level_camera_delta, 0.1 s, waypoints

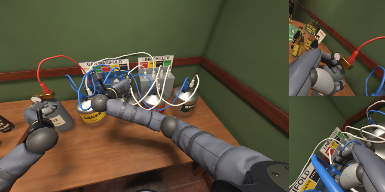R -129 332 516, -26 17 95, 96 -4 27, 11, tips 15 34 124, 24 60 125, 5 61 125, -10 43 56, -22 42 51. L -432 366 335, -11 38 92, 98 18 4, 23, tips 15 -28 124, 24 -66 125, 6 -66 126, -10 -40 66, -21 -39 60. Base. Camera 682, 0 68 74, 100 0 0

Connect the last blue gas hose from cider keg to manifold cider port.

R498503501500500500489t503523491i498491497m500490495r500500500l501499501 L499500499501499500499t500500500i500499500m500500500r500500500l499500500 B500500500
